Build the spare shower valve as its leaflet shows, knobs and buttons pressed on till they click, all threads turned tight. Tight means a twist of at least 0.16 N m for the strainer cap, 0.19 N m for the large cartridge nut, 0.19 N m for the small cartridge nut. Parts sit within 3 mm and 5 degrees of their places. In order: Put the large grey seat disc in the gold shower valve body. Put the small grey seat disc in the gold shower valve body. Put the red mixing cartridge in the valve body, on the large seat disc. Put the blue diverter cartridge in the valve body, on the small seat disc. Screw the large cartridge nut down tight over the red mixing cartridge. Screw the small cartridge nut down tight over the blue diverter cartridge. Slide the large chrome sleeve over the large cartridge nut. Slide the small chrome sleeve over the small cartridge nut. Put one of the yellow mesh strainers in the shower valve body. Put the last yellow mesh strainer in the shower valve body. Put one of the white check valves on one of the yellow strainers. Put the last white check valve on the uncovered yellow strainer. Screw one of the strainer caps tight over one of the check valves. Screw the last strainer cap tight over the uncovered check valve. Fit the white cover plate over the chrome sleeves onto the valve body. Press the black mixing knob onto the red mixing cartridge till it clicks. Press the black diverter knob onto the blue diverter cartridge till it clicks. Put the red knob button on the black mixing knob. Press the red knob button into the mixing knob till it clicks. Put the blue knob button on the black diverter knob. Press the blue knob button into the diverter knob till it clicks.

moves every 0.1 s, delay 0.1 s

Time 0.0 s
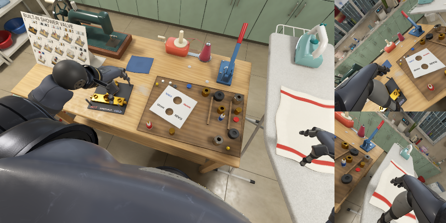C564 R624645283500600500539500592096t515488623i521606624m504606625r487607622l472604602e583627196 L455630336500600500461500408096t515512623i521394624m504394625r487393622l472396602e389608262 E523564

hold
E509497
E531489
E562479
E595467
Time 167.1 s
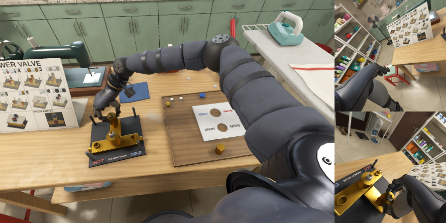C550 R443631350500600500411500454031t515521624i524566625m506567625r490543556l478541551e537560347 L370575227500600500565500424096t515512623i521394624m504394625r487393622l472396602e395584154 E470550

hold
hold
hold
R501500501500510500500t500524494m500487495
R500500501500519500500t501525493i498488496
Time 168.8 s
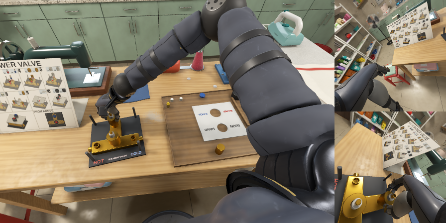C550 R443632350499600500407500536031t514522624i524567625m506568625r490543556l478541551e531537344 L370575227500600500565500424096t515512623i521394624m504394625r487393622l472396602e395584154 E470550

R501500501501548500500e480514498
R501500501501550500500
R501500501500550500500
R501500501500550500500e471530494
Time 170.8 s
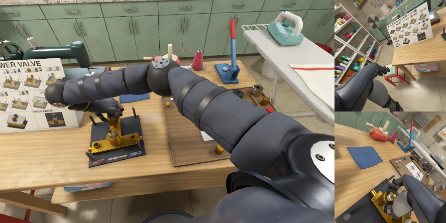C550 R443632351500600500580500560033t516520625i524568625m505568625r490543556l478541551e500567333 L370575227500600500565500424096t515512623i521394624m504394625r487393622l472396602e395584154 E470550

R499499500500454501500t499496500i500503500m500504500
R501500500500449500500t500498500i500505500m501505500r500498503l500500502e534483519
R501500500500449500500r500499503l500499503
R500499500500449500500t500501500m501502500r500498506l501498506e541486516
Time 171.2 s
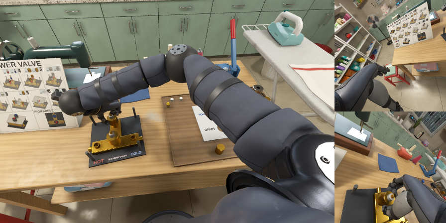C550 R443632351500600500527500596041t515517624i524572625m505573626r490543557l478541551e512561340 L370575227500600500565500424096t515512623i521394624m504394625r487393622l472396602e394584154 E470550

R500499500500449500500i500501500r500499504
R501500500499449500500t500501500l500500503e542490511
R501500500499449501500r500500502l500500502
R500500500500452501500r500500502e531490505
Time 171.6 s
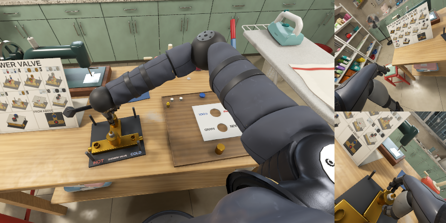C550 R443632350501600500452501587042t515518624i524575625m506575626r490541562l478540557e529556346 L370575227500600500565500424096t515512623i521394624m504394625r487393622l472396602e394584154 E470550

R500500501500455501500r500500502e520483502
R500499501499461501500r500500502l501500501
R500499502499469501500
R500499502500474500500l500500501
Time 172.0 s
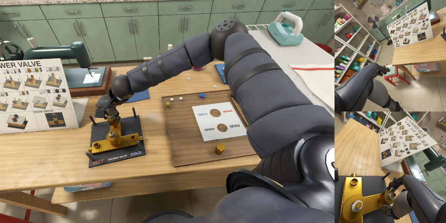C550 R443632350501600501410500543042t515518624i524575625m506575626r490541564l478539558e539550347 L370575227500600500565500424096t515512623i521394624m504394625r487393622l472396602e395585154 E470550

R500500502500476500500r500499501
R499500501500475500500e508524502
R500500500500472500500e509542502
R501500500500470500500e506546499
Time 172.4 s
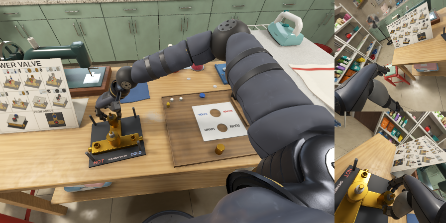C550 R443632350500600500400500505042t515518624i524575625m506575626r490540566l478539559e540553348 L370576227500600500565500424096t515512623i521394624m504394625r487393622l472396602e395585154 E470550

R500500500500468501500e497544496
R501500501500462500500e483538493
R501501500500454500500
R499500500500450500500
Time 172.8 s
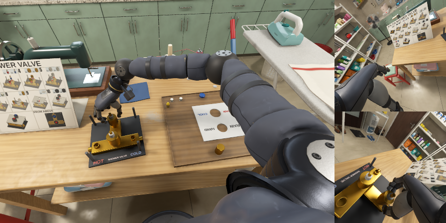C550 R443632351500600500412500453042t515518624i524575625m506575626r490540566l478539559e538572346 L370575227500600500565500424096t515512623i521394624m504394625r487393622l472396602e394584154 E470550

R499500500500448500500
R500500500500448500500e436491481
R500499500501452499500
R499497500501470499500
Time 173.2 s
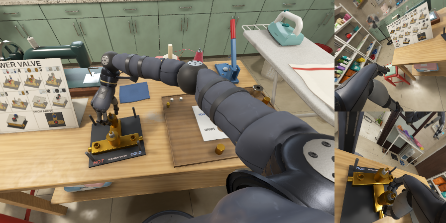C550 R443632350499600499469499405042t515518624i524575625m506575626r490540566l478539559e516574340 L370575227500600500565500424096t515512623i521394624m504394625r487393622l472396602e395584154 E470550

R500498500501489499500
hold
hold
hold
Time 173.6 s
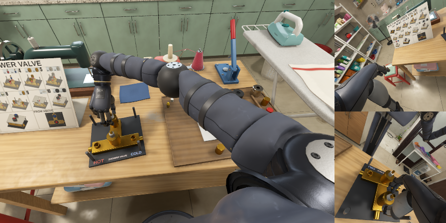C550 R443632350500600499495499400042t515518624i524575625m506575626r490540566l478539559e506572336 L370575227500600500565500424096t515512623i521394624m504394625r487393622l472396602e395584154 E470550

hold
R499500500
R499500501
hold
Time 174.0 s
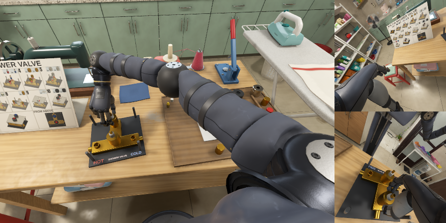C550 R443632350500600500495500400042t515518624i524575625m506575626r490540566l478539559e506572335 L370575227500600500565500424096t515512623i521394624m504394625r487393622l472396602e395584154 E470550

hold
hold
R500501500500501500500t500505500i500495500m500495500
R501501500500503500500
R501501500500504500500t500505500i500495500m501495500
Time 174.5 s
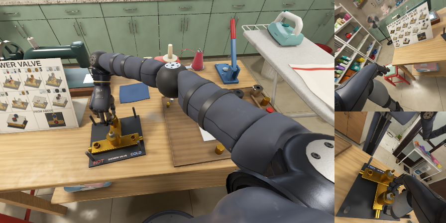C550 R443632351500600500494500400037t515520624i524572625m506573626r490540566l478539559e505572335 L370575227500600500565500424096t515512623i521394624m504394625r487393622l472396602e395584154 E470550

R501500500500503500500t500501500i500501500m501494500
R500500500500504500500t500505499i499497500m500497499
R500500500500508500500t501515496i499493498m499493497r500500498l501500498
R501500500500516500500t502519495i499491498m499492496r500500497e522498512
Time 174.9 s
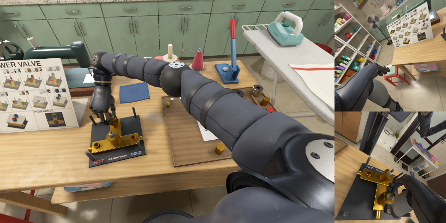C550 R443632351500600500487500401034t515522624i524571626m506570626r490540566l478539559e508572336 L370575227500600500565500424096t515512623i521394624m504394625r487393622l472396602e395584154 E470550

R500500500500525500500i499491498m500491497r500500497l501500497
R500500500500537500500t503521495i498490498m500490497r500500497
R500500500500547501500t504523493i498489497m500489496r500500497l501500498
R501500500500550501500t503524493i498488497r500500497l500500498e555497514
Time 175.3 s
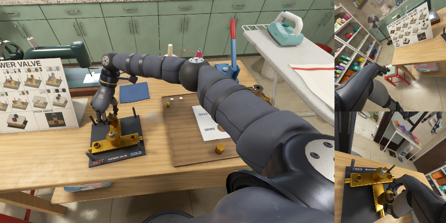C550 R443632351501600500445501416031t515523624i524570625m506570625r490540562l479539556e521573342 L370575227500600500565500424096t515512623i521394624m504394625r487393622l472396602e395584154 E470550

R500500500500549501500m500489496r500500497l500500498
R500500500500543501500l500500498e533482507
R500500500500537500500r500501497l500501498
R499500500500534500500t503522494i499490498m499490497l500501498
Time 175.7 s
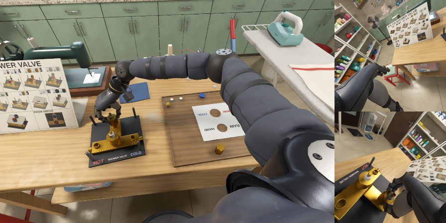C550 R443633351500600500405500469031t515524624i524570625m506570625r490540559l479540554e540569347 L370576227500600500565500424096t515512623i521394624m504394625r487393622l472396602e395585154 E470550

R499500500500533500500t503516496i499492498m499492497l500501498
R500500499500532500500t503518495r500501499e503489501
R499501499500531500500l500501499
R499501500500534500500t503519495i499491498r500502499
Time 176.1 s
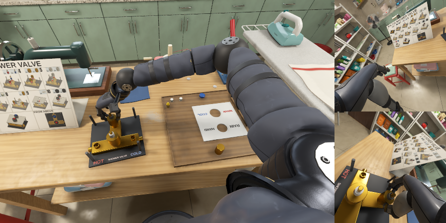C550 R443632351500600500401500517031t514523624i524570625m505569625r490541557l478541551e544561348 L370576227500600500565500424096t515512623i521394624m504394625r487393622l472396602e395584154 E470550

R499500500500538500500t504522494i499490498m500491497
R498500500500542500500t504525493i498488497m500490497
R498500500500546500500
R498500501500550500500i498489497r499501500e464511494
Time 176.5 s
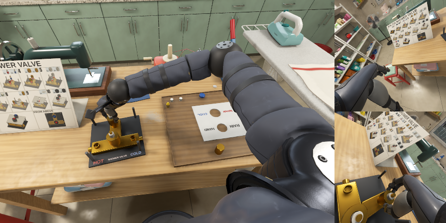C550 R443632351500600499427500568031t514523624i524569625m505569625r490542556l478542551e540564348 L370575227500600500565500424096t515512623i521394624m504394625r487393622l472396602e394584154 E470550

R498500501501552499500
R498500501501553499500e455510488
R498500501500553499500
R499500502500552499500
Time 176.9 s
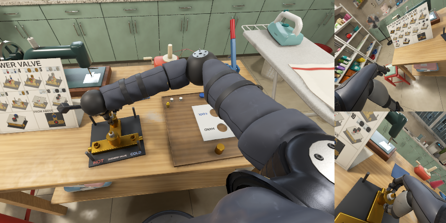C550 R443632351499600500485500599031t513523624i524569625m505568625r490543556l478542551e525569344 L370575227500600500565500424096t515512623i521394624m504394625r487393622l472396602e394584154 E470550

R499500502500552499500t507525493e458509480
R499500501500553499500e457497479
R500500501500553499500e460488479
R500500502500549499500t508526493
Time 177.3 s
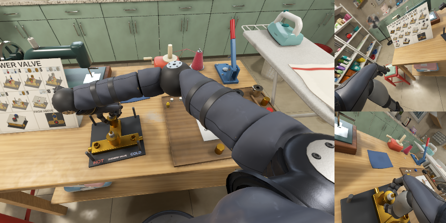C550 R443632351499600500558500581031t512523624i524569625m505569625r490543556l478542551e507572337 L370575227500600500565500424096t515512623i521394624m504394625r487393622l472396602e394584154 E470550

R499500501499531499500
R500500501
hold
R500500502500501500500
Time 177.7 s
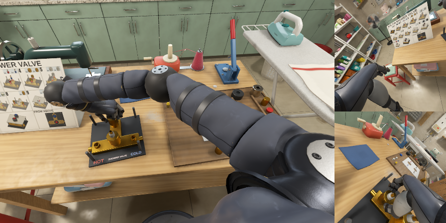C550 R443632351500600500588500547031t513524624i524570625m505569625r490543556l478542551e498571331 L370575227500600500565500424096t515512623i521394624m504394625r487393622l472396602e394584154 E470550

hold
Rt508524492m501489496
R500500502499499500500t506518495i499491498m501491497
R500499502499494500500t502506499i500497499m500497499
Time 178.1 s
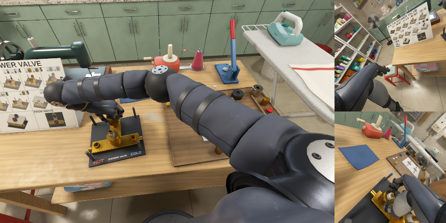C550 R443632351500600501589500546031t513524624i524570625m505570625r490543556l478542551e498571331 L370575227500600500565500424096t515512623i521394624m504394625r487393622l472396602e394584154 E470550

R500499502499489500500t500499500i500501500m500501500
R500499502499481499500t499498500i500502500m500502500e508492508
R500499501499474499500t500498500i500504500m500503500
R501499500500463500500t500497500i500504500m500504500
